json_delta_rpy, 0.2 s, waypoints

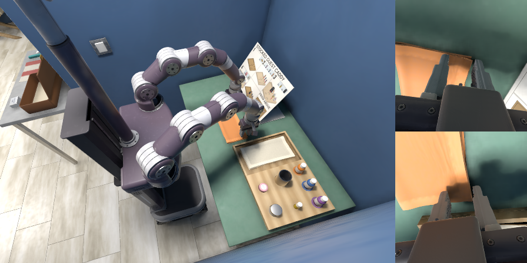R 523 15 34, -9 0 -100, 100 2 -9, 36. L 519 246 31, -10 1 -99, 99 2 -10, 36. Base. Camera 180 -500 973, 8 54 -84, 97 -25 -7

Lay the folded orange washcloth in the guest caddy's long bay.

{"right": {"position": {"x": 0.8, "y": 0.0, "z": -17.2}, "rotation": {"roll": 0.2, "pitch": -0.1, "yaw": 0.2}}, "left": {"position": {"x": 0.7, "y": 0.0, "z": -15.4}, "rotation": {"roll": -0.1, "pitch": 0.0, "yaw": 0.4}}, "base": {"forward": -0.4, "left": -0.5, "turn_left": 0.0}}
